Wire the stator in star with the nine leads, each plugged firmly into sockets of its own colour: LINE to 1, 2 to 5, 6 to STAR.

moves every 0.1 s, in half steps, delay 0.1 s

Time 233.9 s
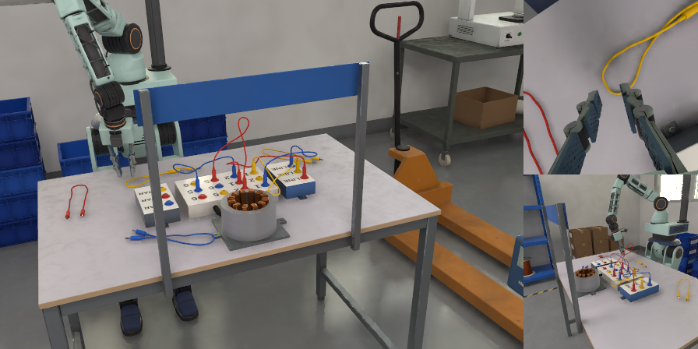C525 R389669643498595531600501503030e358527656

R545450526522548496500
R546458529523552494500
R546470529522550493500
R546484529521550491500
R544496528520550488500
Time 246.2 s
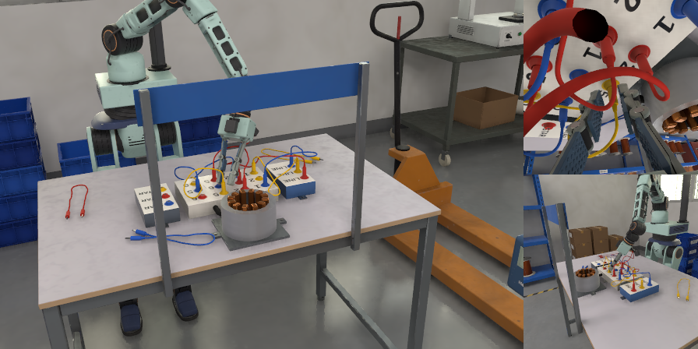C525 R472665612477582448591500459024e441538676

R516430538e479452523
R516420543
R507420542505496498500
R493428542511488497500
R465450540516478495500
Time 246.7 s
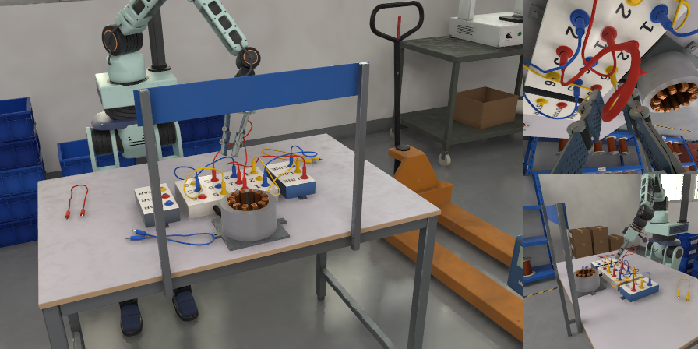C525 R474645623481584450593500464024e432522683

R441470541524470493500
R427488543531462494500
R423496542534458496500
R423500542536458497500
R424500541535460498500
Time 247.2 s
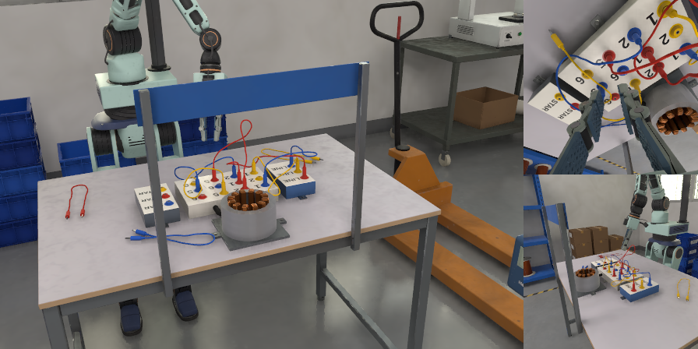C525 R455640635499596471600500498024e405507683

R425502539535460503500
R430508537532462504500e419504461
R445530530528468504500
R462556520520478504500
R479582514512488504500
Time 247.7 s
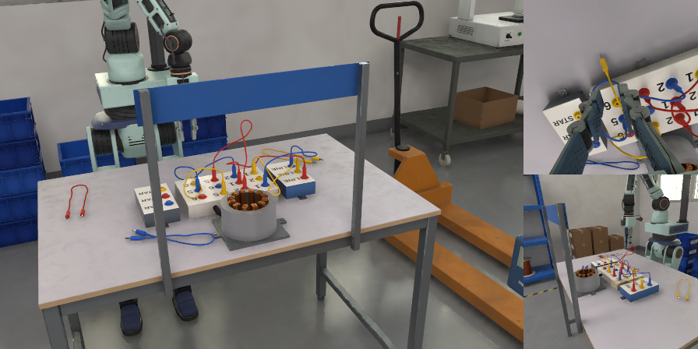C525 R439647644501600497596500529024e389509673

R490598506
R496592503502498501500
R499580502
R498552499
R500528500
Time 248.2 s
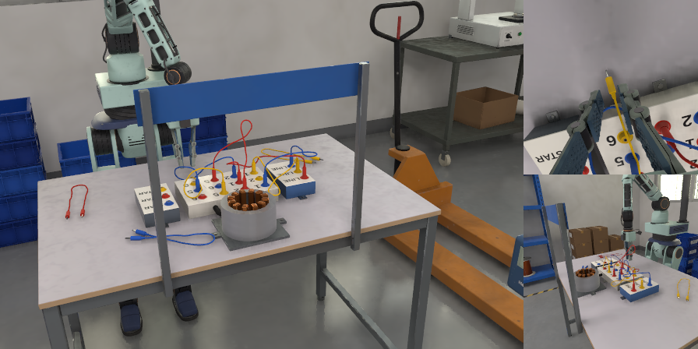C525 R437668645500600500595500532024e397520662

R500512500
hold
hold
hold
R500508500
R500520500e507514490
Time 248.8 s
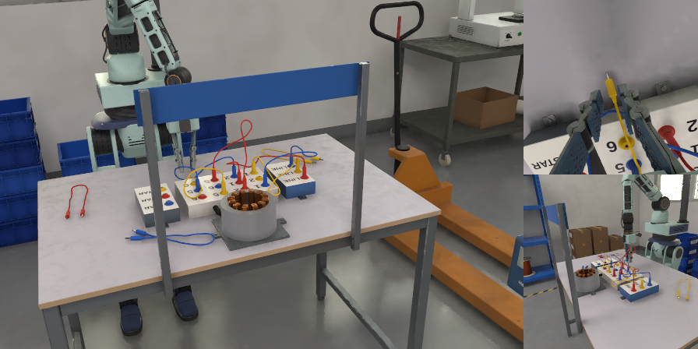C525 R437671645500600499595500532024e400523660

R500532500e517522486
R500536500e523524487
R502532501e522522489
R500524500
R500516500
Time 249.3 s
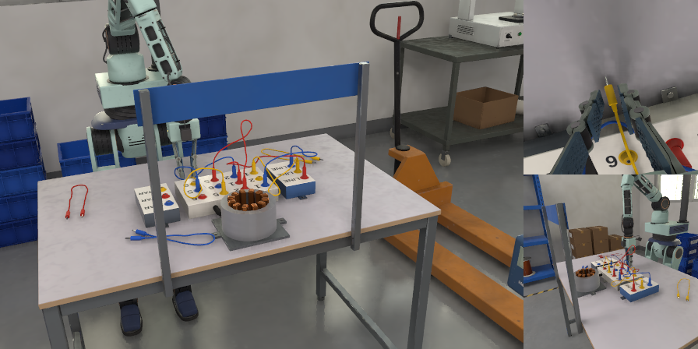C525 R437679645500600499595500532024e405529657

R500510500
hold
R500502500
R500500500499500502476
R500500500
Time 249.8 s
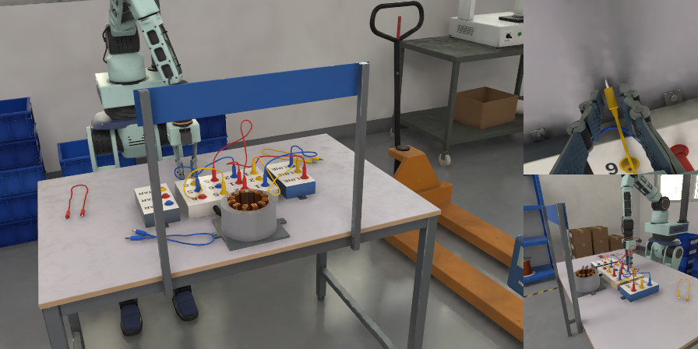C525 R437681645500600499595500532024e407530657

R500500500500500500500
hold
hold
hold
hold
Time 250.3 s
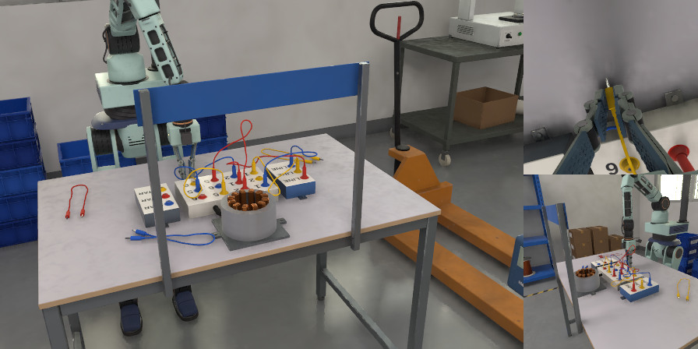C525 R437681645500600499595500532011e407530657

hold
R494496506504496502500
R489492512510492503500
R481490524520488506500
R473490533527482510500
R470494538532478513500
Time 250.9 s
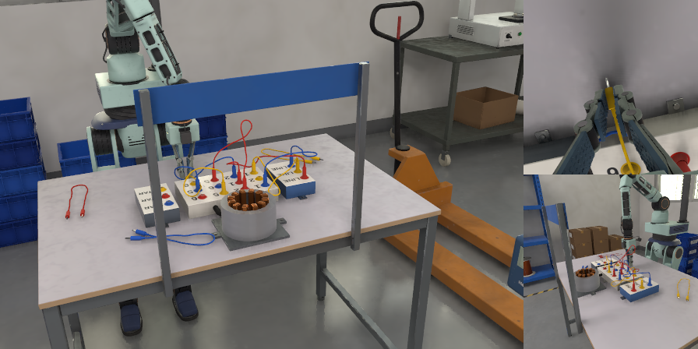C525 R434679649496599509592501539011e397532652

R467500544533476515500
R471508537526480514500
R478516529521484511500
R485516519514490508500
R493512510
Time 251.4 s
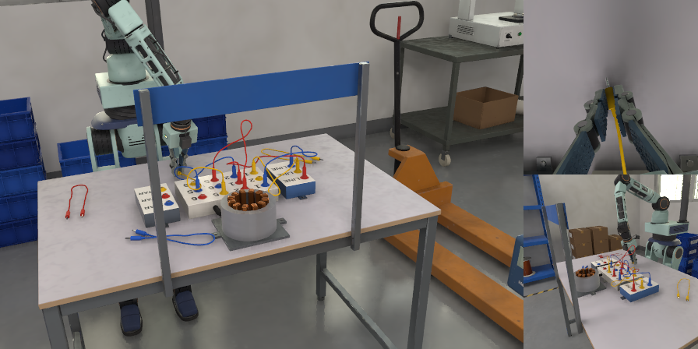C525 R426681658480593531584499555011e393543645

R498506504501498503500
hold
hold
hold
R500500500500500500513
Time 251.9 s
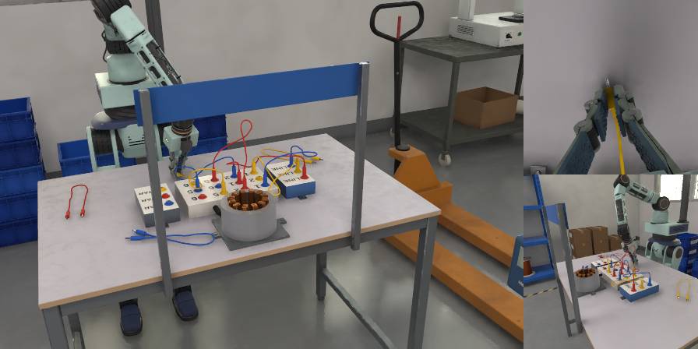C525 R426682659478592532583500556011e394544645

hold
hold
hold
R501494498
R503486495
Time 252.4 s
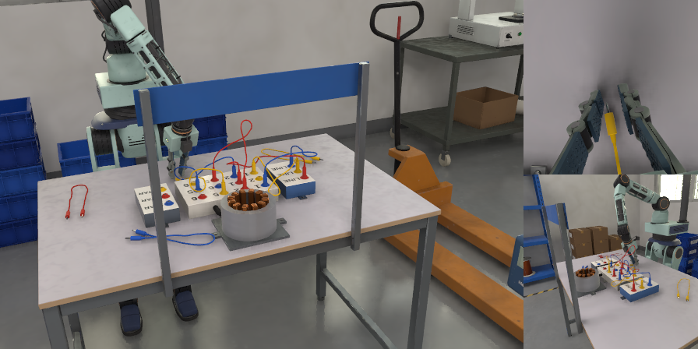C525 R426682659478592532583500556024e394543645

R506472489
R509460487500500500506e486478509
R509446487504500502500e483476511
R507434488506500506500e483474514
R506426489510500507500
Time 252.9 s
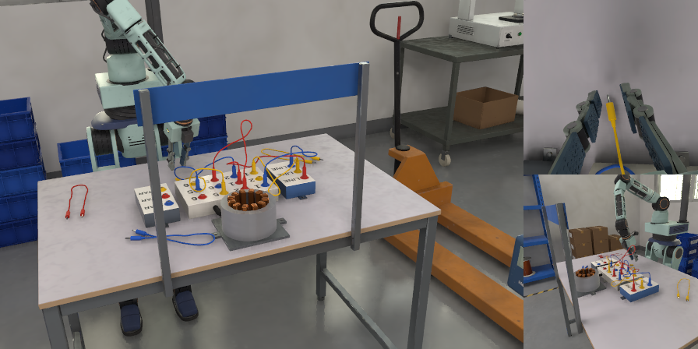C525 R428669656477591534583500556030e391537648

R506418492511500508500
R505422496515500510500
R506428494518500512500
R507448490524500515500
R507472490529500518500
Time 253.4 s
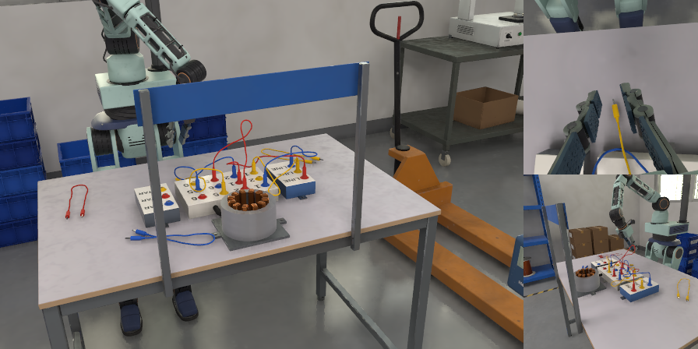C525 R429650654468583547583500556030e391535649

R507496490532500522500
R507516490530500521500
R506540492525500516500
R505562496518500512500e534594475
R501574498510500507500e527586480
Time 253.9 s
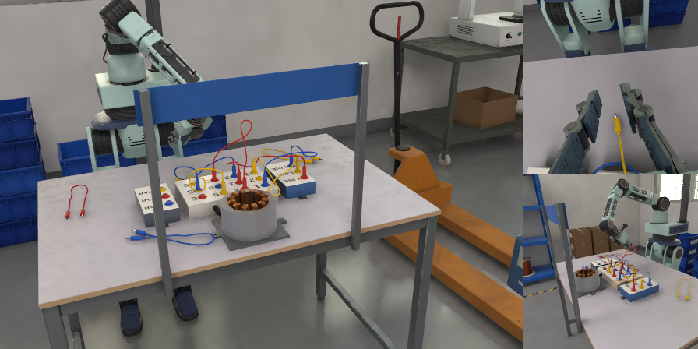C525 R431656651457562565583500555030e402558641

R501580498504500505500e525576488
R503574499e517562493
R501562498502500501500
R500540500
R500522500
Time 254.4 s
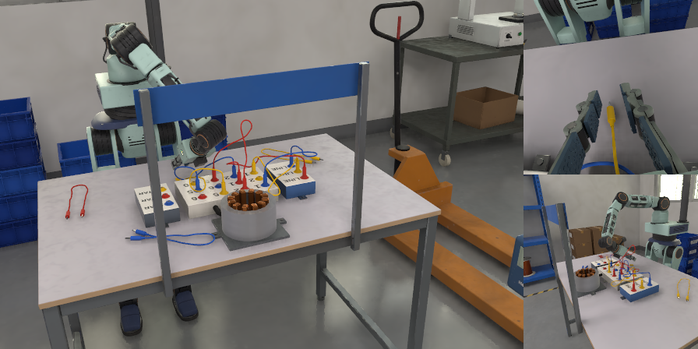C525 R431674651455558568583500555030e407575639

R500510500
hold
hold
hold
R500484500497500501500
R500466500
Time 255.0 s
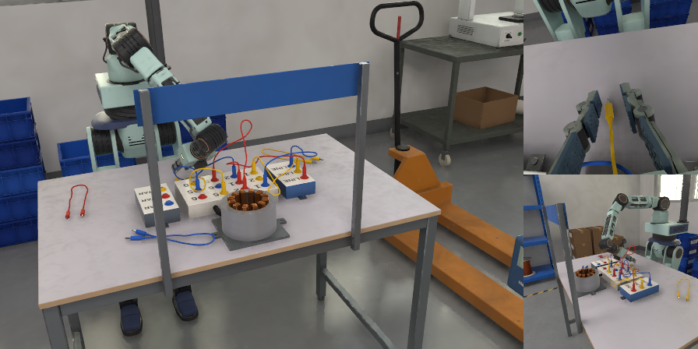C525 R431675651455559567583500555030e407574639

R500442500499500502500
R501420498
R501406498
R502402496e481438510
R504420484502502501500
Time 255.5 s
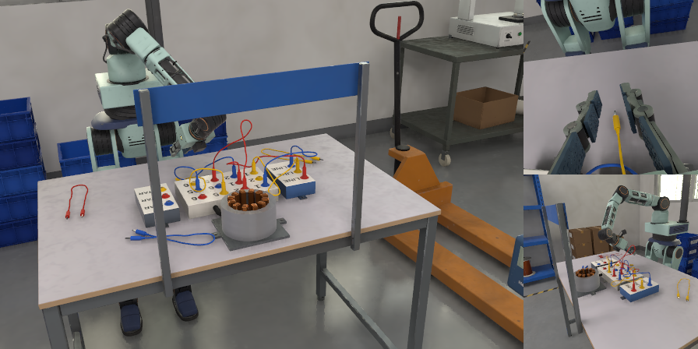C525 R432655651455560566583501555030e404558641

R510444469502506501500
R513492464502508501500
R512536465502508501500
R507576479
R503594490
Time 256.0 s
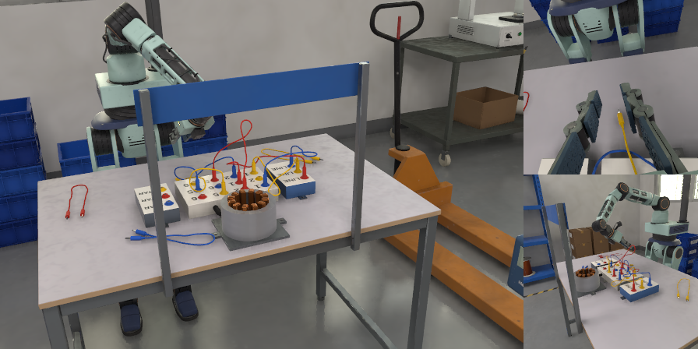C525 R434651643459559569586501551030e406564640

R501598498
R500592500498500499500e509568496
R500566500
R500542500
R500520500
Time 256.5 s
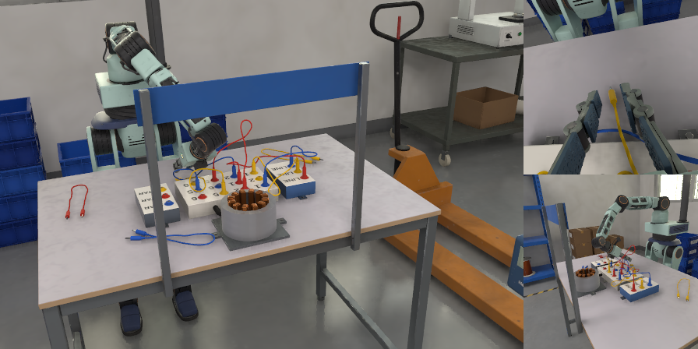C525 R434673642459559569586501550030e409580640

R499508502
hold
hold
R493506510504498502494
R488514518504498500500
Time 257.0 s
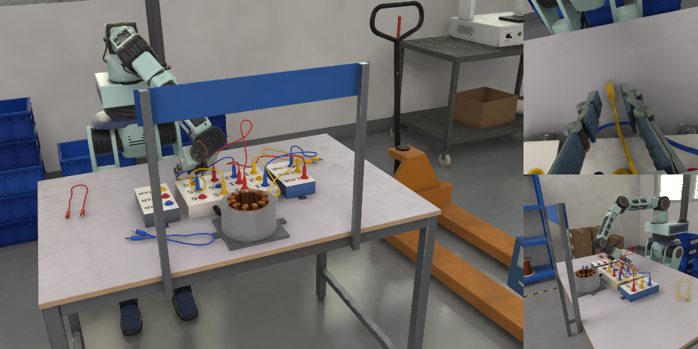C525 R434675642459560568586501551030e409580640

R479522530504496500500
R475530539507494504500
R476534541
R476534540
R477534538513498505500
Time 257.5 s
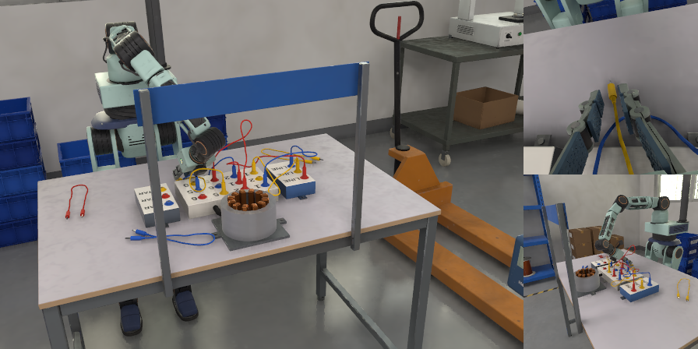C525 R432679644458564565585502553024e408577639

R476532540
R479528539
R479526543521500511476
hold
R477524542
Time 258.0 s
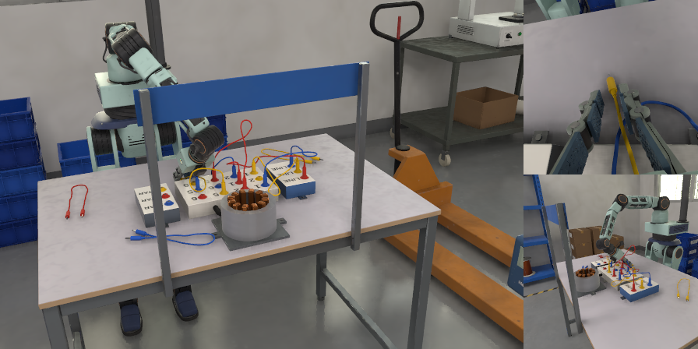C525 R433680644459567562585502553018e407576639

hold
hold
hold
hold
R476530544
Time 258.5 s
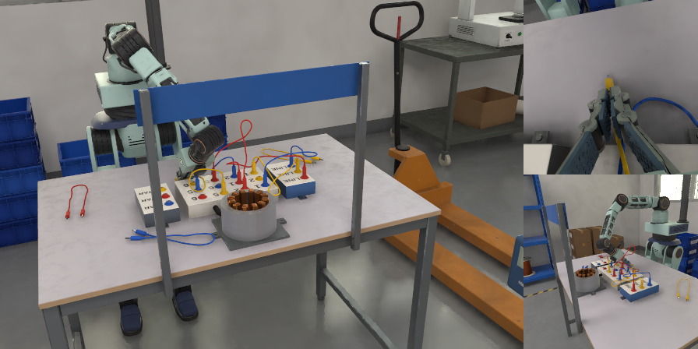C525 R432680644459567562585502553002e407576639

R476536544
hold
hold
hold
hold
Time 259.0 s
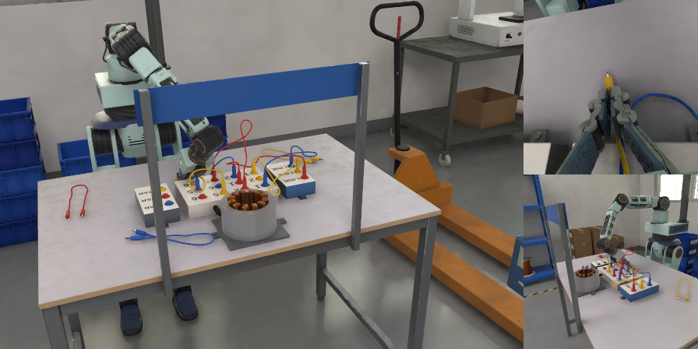C525 R433681643460568561585502553002e407576639

hold
R469520549522494510500
R463512553517488507500
R454504557512482504500
R447502560504478500500
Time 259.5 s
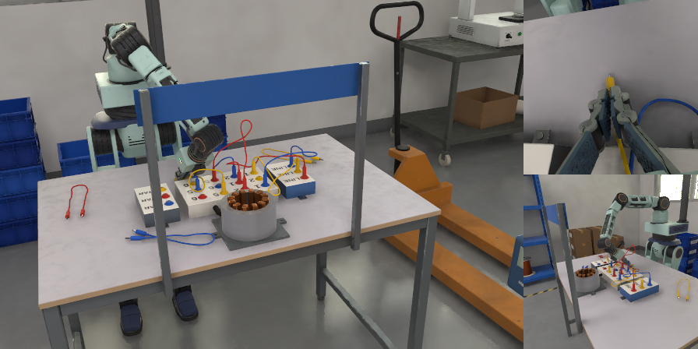C525 R430680645457568560582501557002e406572639

R449510557505474503500
R466512520503478504519
R481512506506486506500
R489508503503492504500
R497502501e503508499
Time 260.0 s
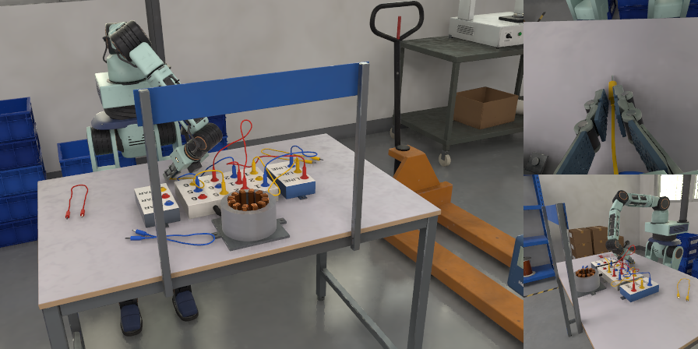C525 R421682653445564554571501571021e407571640

R504496497502500501508e496508498
R513480489504504502500
R521466482503506504500
R524466481503506504500
R519474485504506502500
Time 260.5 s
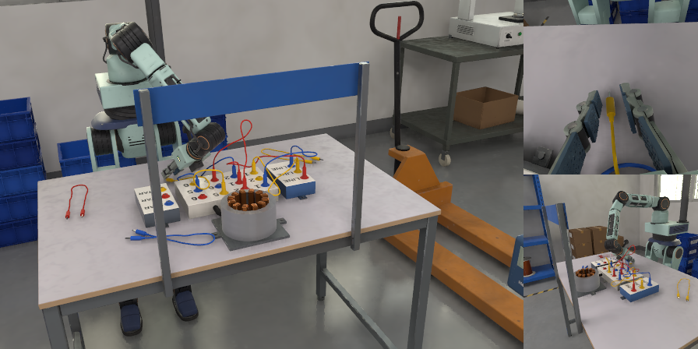C525 R424677650445562556572501569030e408572640

R511486492
hold
hold
hold
hold
hold
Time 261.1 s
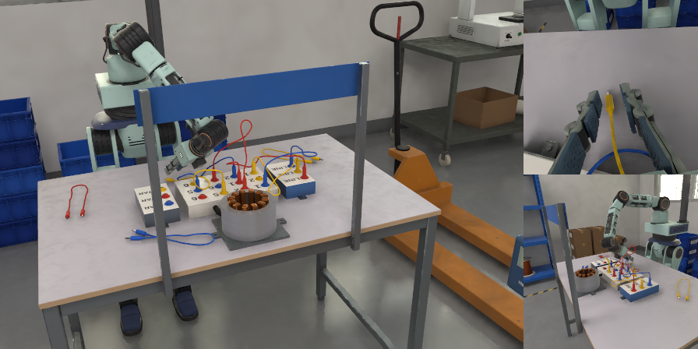C525 R426675649446561558573501568030e409572640

R500502500
hold
R500502500
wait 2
R500484500
R500462500499500502500
R500432500
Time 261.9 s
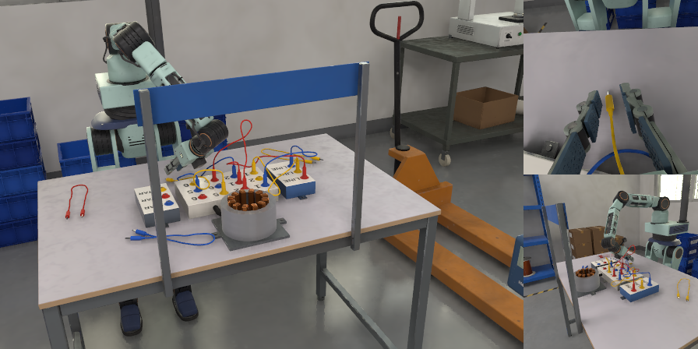C525 R426674649446561558573501568029e408571640

R499410497
R501398494498502499500e474428511
R503402490
R506438485499504497500
R508486481499508497500
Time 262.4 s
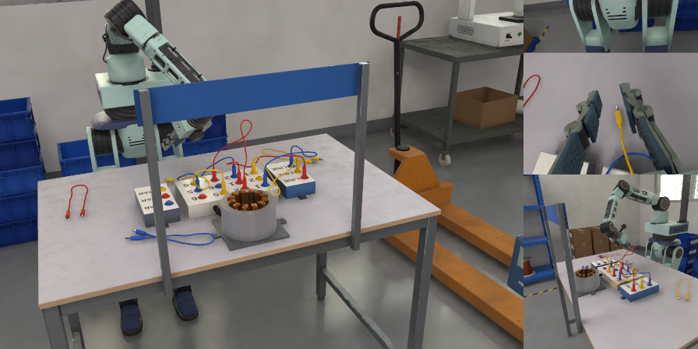C525 R427648647447563557574502567030e403552643

R507544483498508499500
R506586489498504499500
R505604496
R501600498e512576486
R499578497e507562490
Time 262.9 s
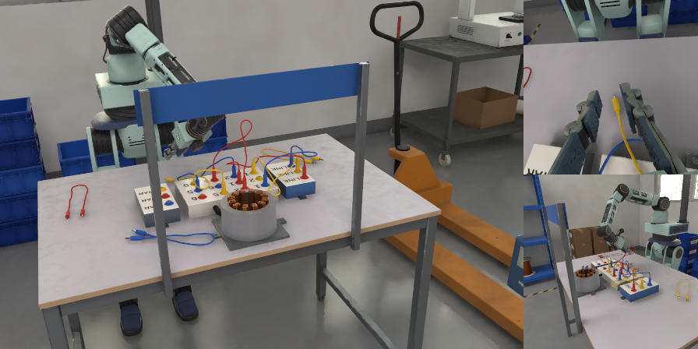C525 R428665644450564559577501564030e406567640

R501548498e508534498
R500522500
hold
hold
hold
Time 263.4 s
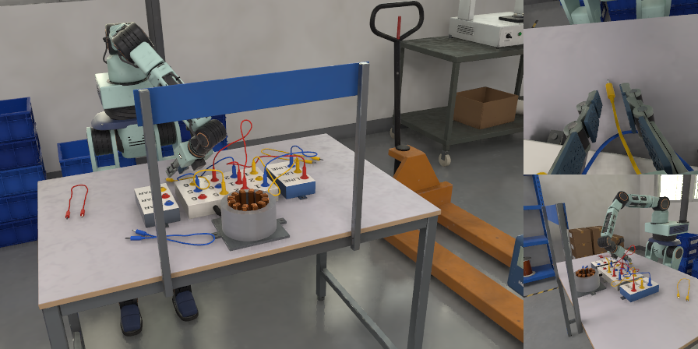C525 R428675644450564559577501564030e407572640

hold
hold
R494506506500500500494
R488514514
R480522521501498498500
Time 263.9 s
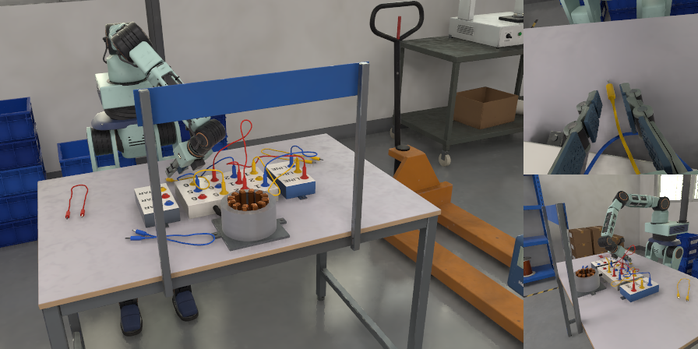C525 R427676645450564558577501564024e407572640

R478526524501496498500
R482526520500496500500
R489522512
R495518504
R500512500
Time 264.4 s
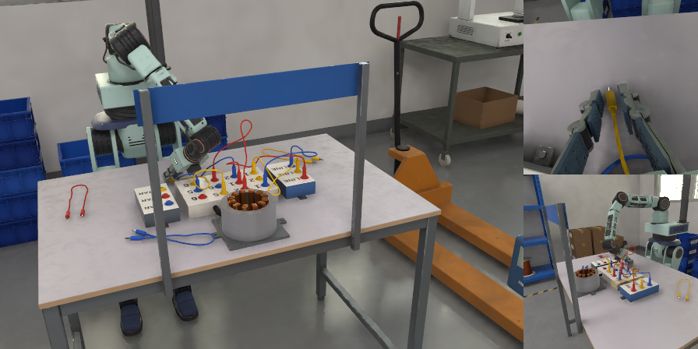C525 R422682650449564558575501566024e406573639

hold
R500502500
R500500500500500500476
hold
hold
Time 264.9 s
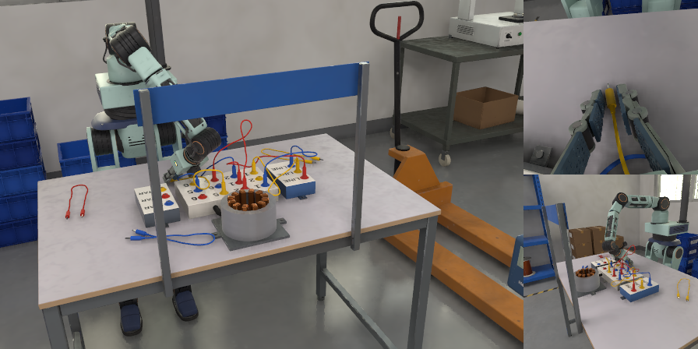C525 R423683649449564558575501566016e406574639

hold
hold
hold
R500502500
R500506500
R500512500
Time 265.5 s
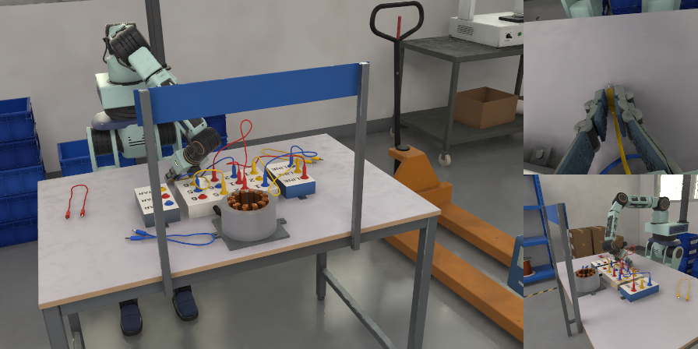C525 R423683649449564558575501566011e406574639

hold
R499510502
hold
hold
R496496503
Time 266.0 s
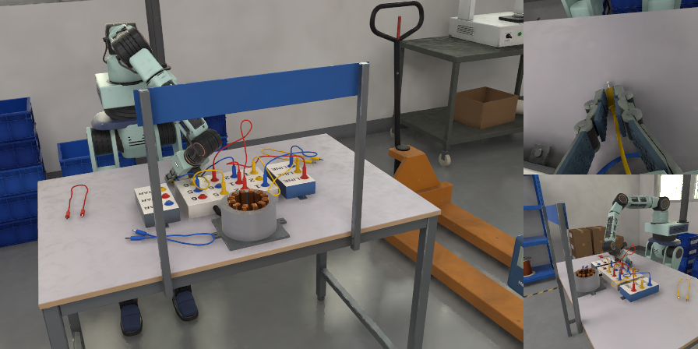C525 R423684649449564558575501566011e407575639

R498480504
R500448500498500499500
R501422498498498499500e482438504
R503404499e477428508
R504394497500498500500e481424515
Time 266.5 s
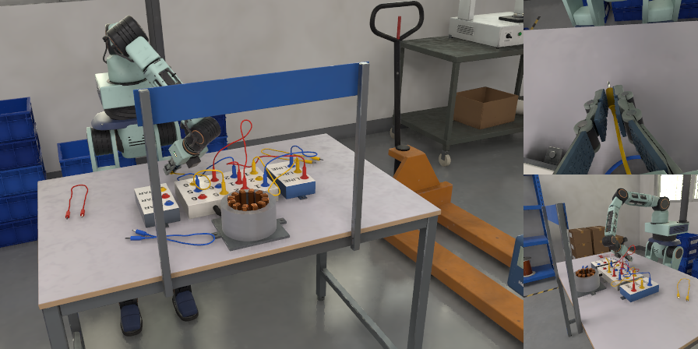C525 R423671649449566556575501566011e403561640

R505390498498498499500
R505390498499498497500
R506390497499496497500
R511398497497494496500
R526420494491488491500e493442530
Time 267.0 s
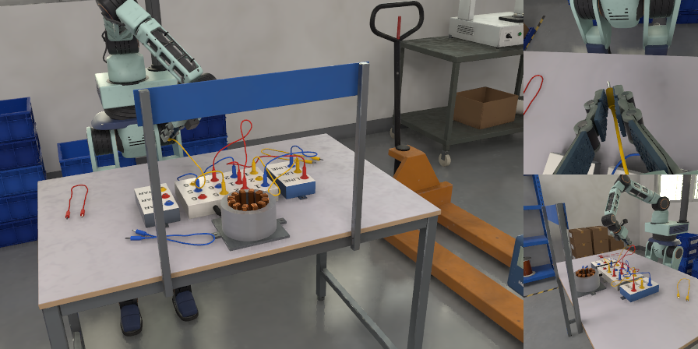C525 R425641649450569553573501569011e398539648

R540448490485480485500e497452530
R554472484478474477500
R562490481476470469500
R566496479476466464500
R566498479478466461500
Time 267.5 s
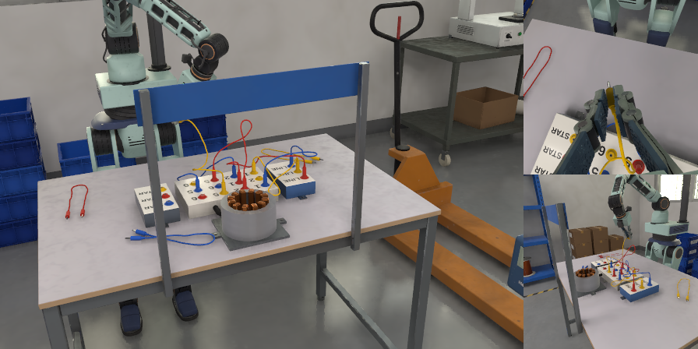C525 R438630645457586528556501583011e398526657

R564498478479466459500
R562498477483466459500
R562498477486466458500e463482510
R562500477489468458500
R561500476491468457500
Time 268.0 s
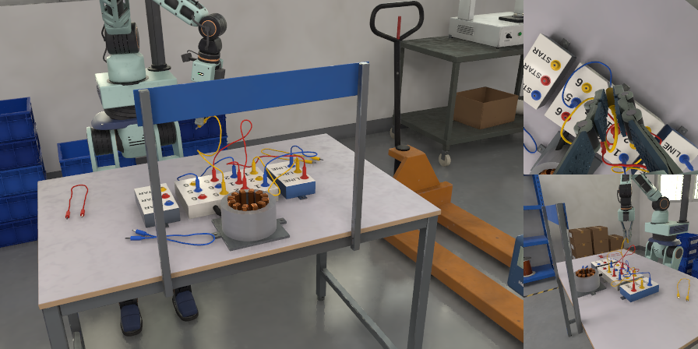C525 R456630639487599503525501597011e390519661

R563500475494466456500
R562500474497468455500
R564500471500468454500
R564500471501468455500
R562504470505468457500e446588437
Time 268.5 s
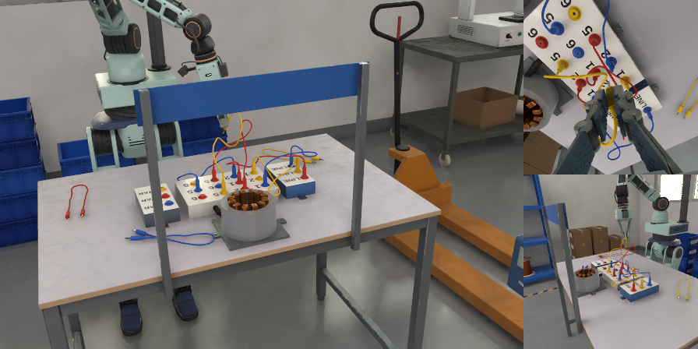C525 R473630631528596501494500600011e376527653

R555518473507470461500e454608434
R545536476506476467500e469610443
R533560486503484477500
R518574492502492488500
R509564496501496494500
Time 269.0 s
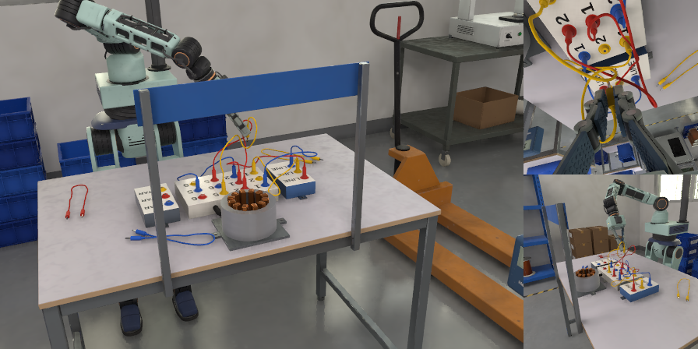C525 R485640626552584515471500596011e370554640

R503540499
R500518500500500500500
hold
hold
hold
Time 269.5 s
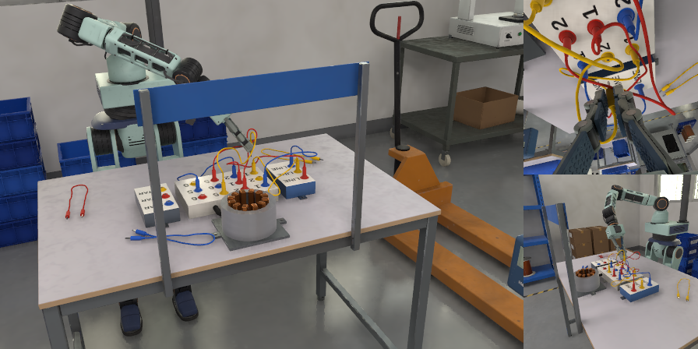C525 R486647625554583516470501595011e371557638

hold
R502490501
R502478501
R504464502
R507456504
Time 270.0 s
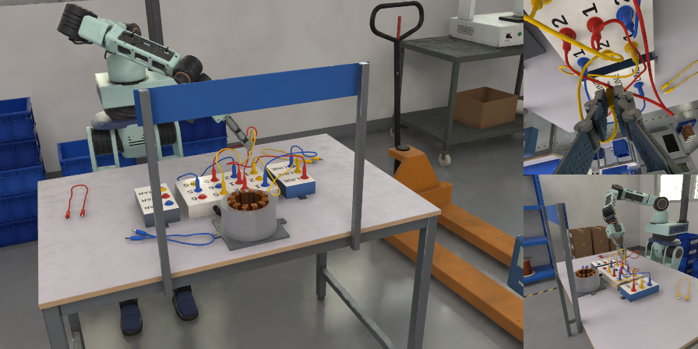C525 R486644625554583516470500596011e370555639

R518462505
R529476504501500503500
R536496506
R534514505500500500500
R520534501e516526491
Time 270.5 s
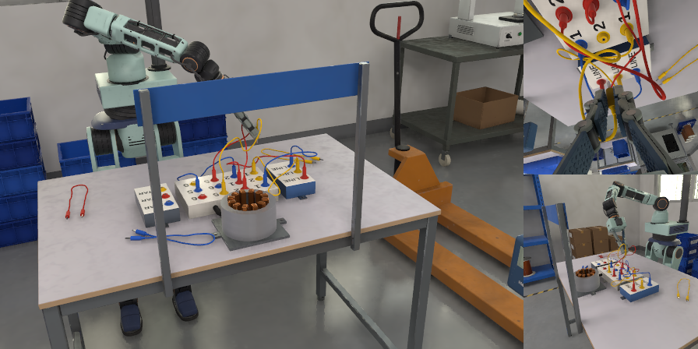C525 R493638627552584517470500595011e377553640

R507544499e507530490
R500538500
R499526502
R500514500
hold
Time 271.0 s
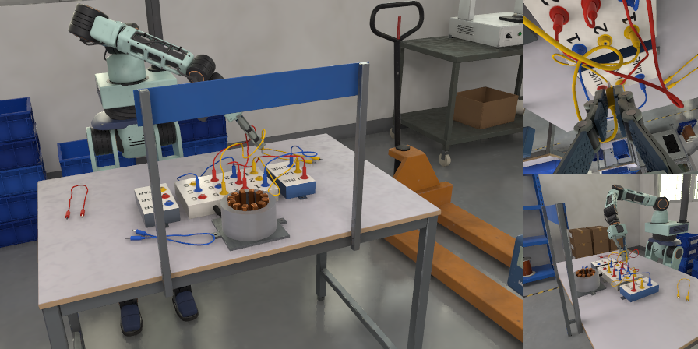C525 R495647627553583517470500595011e379558638

R500500500
hold
hold
hold
hold
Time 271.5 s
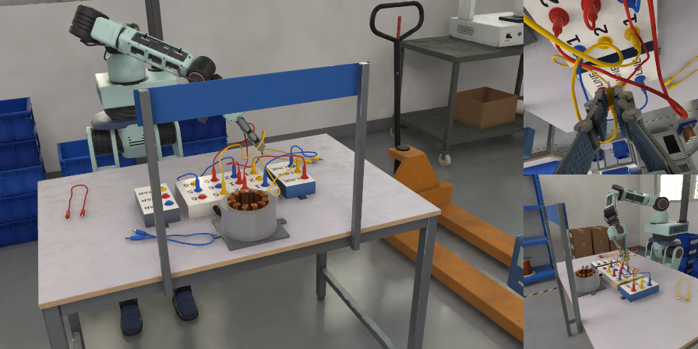C525 R495647627553583516470500595011e379558638

R500498500
hold
hold
hold
R499514502501500498500
R494530503500500496500
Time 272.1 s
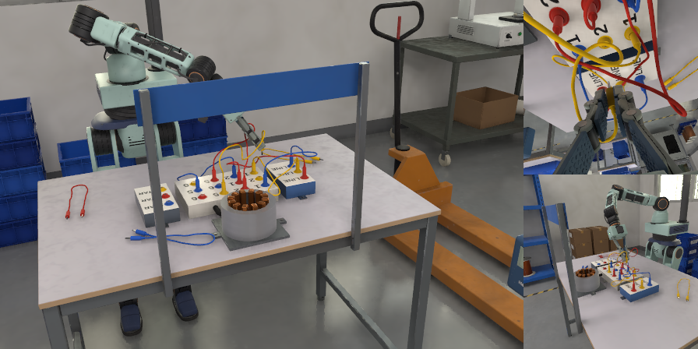C525 R495648627553583517470500595011e379558638

R488542505
R484550505501500498500
R487554502
R493552501
R498538499
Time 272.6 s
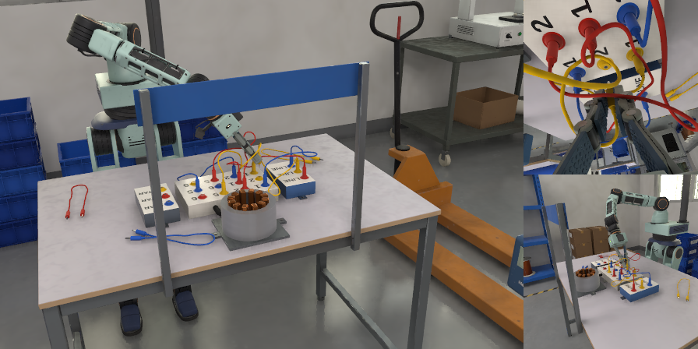C525 R492661628555582517470500595011e377566636

R500526500
R500516500
R500512500
R500508500
R500508500
